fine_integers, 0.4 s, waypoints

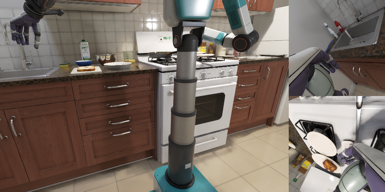R 413 -390 1104, 75 -61 25, 22 -12 -97, 93, tips 15 -10 122, 22 103 119, 4 105 123, -12 106 119, -28 101 99. L 150 701 1097, 16 18 -97, -65 -72 -24, 50, tips 15 -15 122, 21 -80 123, 4 -80 123, -12 -81 119, -28 -82 106. Camera -666 468 1075, 89 -31 -32, -34 -94 -3
41300,-38960,110356,-6454,14442,-18266,9310,1496,-997,12205,2172,10342,11907,387,10490,12284,-1243,10562,11926,-2837,10130,9855,14998,70052,109719,-27170,10359,-1279,4959,1486,-1509,12151,2132,-7984,12269,438,-7952,12303,-1230,-8062,11929,-2791,-8219,10631

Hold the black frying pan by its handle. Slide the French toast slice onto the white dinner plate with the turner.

36424,-36029,107977,-5928,18113,-17531,9310,1537,-980,12149,2166,10376,11946,383,10503,12281,-1232,10517,11990,-2818,10122,9936,14767,70083,109734,-27171,10357,-1280,5031,1488,-1509,12135,2135,-8019,12270,442,-7931,12292,-1235,-8132,11926,-2822,-8147,10641
